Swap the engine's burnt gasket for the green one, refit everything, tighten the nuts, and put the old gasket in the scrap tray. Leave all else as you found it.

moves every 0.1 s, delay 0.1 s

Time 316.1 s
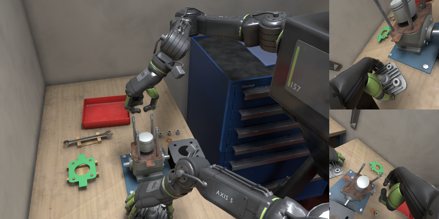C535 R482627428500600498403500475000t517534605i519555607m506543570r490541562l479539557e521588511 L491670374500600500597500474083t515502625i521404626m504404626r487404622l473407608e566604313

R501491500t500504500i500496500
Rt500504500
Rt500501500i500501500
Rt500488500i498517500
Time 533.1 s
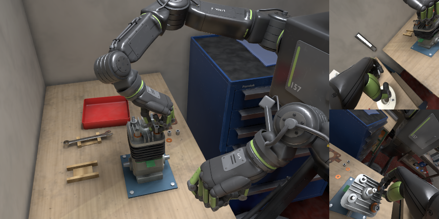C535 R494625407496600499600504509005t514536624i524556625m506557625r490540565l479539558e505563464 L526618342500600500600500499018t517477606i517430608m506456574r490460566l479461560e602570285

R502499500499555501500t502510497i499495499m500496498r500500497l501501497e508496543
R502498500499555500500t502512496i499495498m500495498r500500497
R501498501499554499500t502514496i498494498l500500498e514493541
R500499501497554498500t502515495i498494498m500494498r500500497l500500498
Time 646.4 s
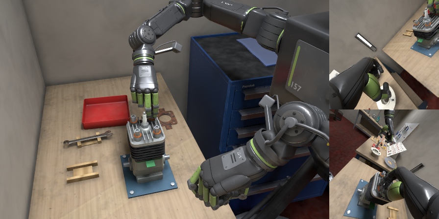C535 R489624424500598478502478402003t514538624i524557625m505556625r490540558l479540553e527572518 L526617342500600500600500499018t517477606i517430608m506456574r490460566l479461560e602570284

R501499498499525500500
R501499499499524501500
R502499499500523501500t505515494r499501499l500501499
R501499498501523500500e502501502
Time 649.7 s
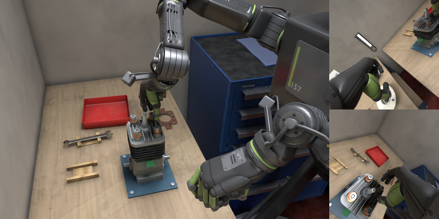C535 R490624423501600497458503590041t513518624i525574625m506574625r490541561l478540555e509551473 L526618342500600500600500499018t517477606i517430608m506456574r490460566l479461560e602570285

R500476502500498500500r500500502e509479500
R497473502500494500500e511478504
R491479505500482500500r500500502l501500501e509487514
R484488509501470500500e507497525
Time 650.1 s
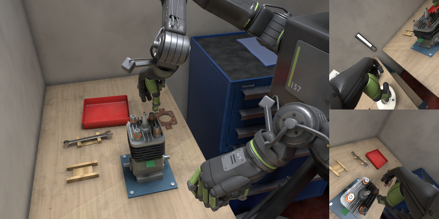C535 R489614423501600497453503588041t514518624i523575626m506575625r490541564l478540558e512544474 L526618342500600500600500499018t517477606i517430608m506456574r490460566l479461560e602570285

R479494512501463500500e507507535
R477497512500460500500r500499501l500499501e508515542
R477498512500458500500e511517544
R477499512501458500500e513518542
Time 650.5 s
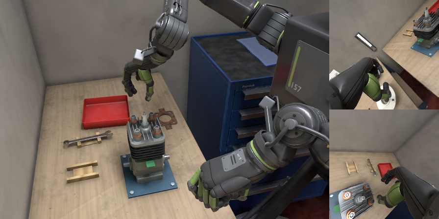C535 R480610427502600498415503553041t514518624i523575626m506575625r490541566l479539559e516546489 L526618342500600500600500499018t517477606i517430608m506456574r490460566l479461560e602570284

R477502512501457501500e515521540
R477506511500457501500e515523536
R477511511500458501500e513524530
R478515511500460501500e510523523
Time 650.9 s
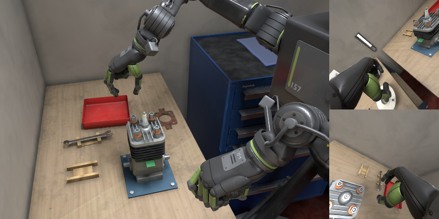C535 R471611432501600501400501498041t514518624i523575626m506575625r490540566l478539560e522554506 L526618342500600500600500499018t517477606i517430608m506456574r490460566l479461560e602570285

R483514509499468501500e506518514
R488510507499477501500e502511506
R494505503500488500500
R499501500500496500500
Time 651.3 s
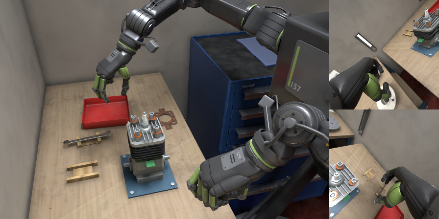C535 R461617436499600501417499445041t514518624i523575626m506575625r490540566l478539560e525562513 L525618342500600500600500499018t517477606i517430608m506456574r490460566l479461560e602570285

hold
R502498500
hold
R502499502500501500500 L500499501500501500500 B500500501
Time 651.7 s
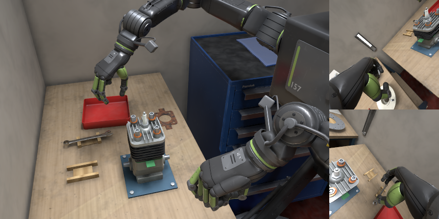C535 R460618436499600501419499442041t514518624i523575626m506575625r490540566l478539560e525562513 L526618342500600500600500499018t517477606i517430608m506456574r490460566l479461560e602570285

R503499504 L499499502 B500499504
R504499507500501500500 L498499504500501500500 B501499507
R504499510500502500500 L498499506500502500500 B501499510
R504499512500503500500 L497499506500503500500 B501499513
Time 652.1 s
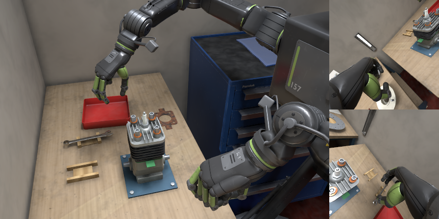C535 R461617437499600501419499442041t514518624i523575626m506575625r490540566l478539560e524563514 L525618342500600500600500499018t517477606i517430608m506456574r490460566l479461560e602570285

R506499514500503500500 L496499507500503500500 B501498515
R507499516500503500500 L495499509500503500500 B502498517
R507499518500504500500 L494499510500504500500 B502498519
R507499519500504500500 L493499511500504501500 B502497520
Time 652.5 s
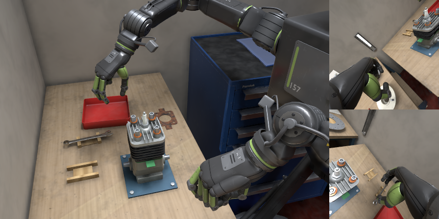C535 R460618437499600501419499442041t514518624i523575626m506575625r490540566l478539560e523565515 L526618342500600500600500499018t517477606i517430608m506456574r490460566l479461560e603570286

R508498519500504500500 L494499511500504501500 B502497521
R508498521500504500500 L494499512500504500500 B502497522
R508499521501505500500 L493499511500504500500 B501498522
R508499521501505500500 L493499511500505500500 B501498522
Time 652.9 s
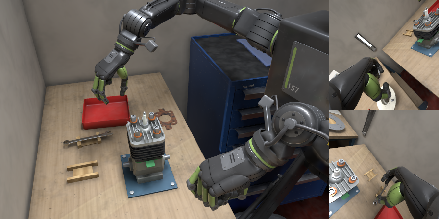C535 R460618437499600500419499442041t514518624i523575626m506575625r490540566l478539560e521569517 L525617342500600500600500499018t517477606i517430608m506456574r490460566l479461560e605569288

R509498519500504500500 L495499511500505500500e489497504 B502497522
R508498519500504500500 L495499511501504500500e490496504 B502497522
R507499519500504500500 L493499510500504501500 B502497520
R507499517500503500500 L494500509500503501500 B502498518
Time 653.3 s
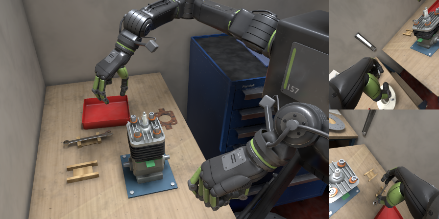C535 R460618436499600501419499442041t514518624i523575626m506575625r490540566l478539560e519574517 L526617342501600500600499499018t517477606i517430608m506456574r490460566l479461560e607568290

R507498515500503500500 L496499508500503500500 B502498517
R506498513500503500500 L497499507500503500500 B501498515
R505498510501502500500 L497499506500502500500 B501498512
R504499509500502500500 L498499506500502500500 B501499509
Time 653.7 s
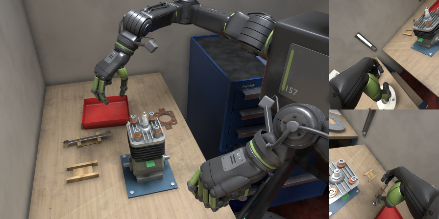C535 R460618436499600500419499442041t514518624i523575626m506575625r490540566l478539560e518579517 L526618342500600500600500499018t517477606i517430608m506456574r490460566l479461560e609568292

R503499506 L499499503 B501500507
R503499503500501500500 L500499501 B500500504
hold
hold
